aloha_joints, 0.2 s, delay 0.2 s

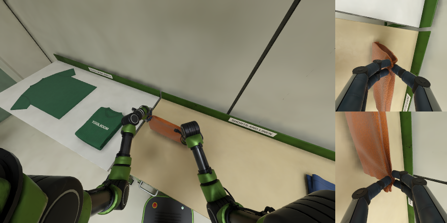R joints -22 0 108 0 -103 46, 529 -106 1064, 64 -23 -73, 66 -32 68, 0, tips 0 -8 144, 12 9 148, -12 10 147. L joints 3 4 95 40 -39 137, 647 173 1062, 44 -19 -88, 81 -34 48, 2, tips 0 9 145, 12 -9 145, -12 -11 145. Torso joints 839. Base. Head 4 53. Camera 108 6 1837, 60 5 -80, 8 -100 0
[0.047, 0.075, 1.651, 0.695, -0.688, 2.397, 0.02, 0.000, 0.009, 0.145, 0.012, -0.009, 0.145, -0.012, -0.011, 0.145, -0.392, 0.005, 1.879, -0.005, -1.806, 0.795, 0.00, 0.000, -0.008, 0.144, 0.012, 0.009, 0.148, -0.012, 0.010, 0.147, 0.839, 0.000, 0.000, 0.000, 0.077, 0.921]

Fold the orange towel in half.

[0.096, -0.020, 1.649, 0.850, -0.645, 2.220, 0.00, 0.000, -0.015, 0.131, 0.012, 0.007, 0.138, -0.012, 0.008, 0.137, -0.449, -0.062, 1.858, 0.024, -1.743, 0.859, 0.00, 0.000, 0.016, 0.131, 0.012, -0.015, 0.135, -0.012, -0.011, 0.136, 0.839, 0.000, 0.000, 0.000, 0.077, 0.921]
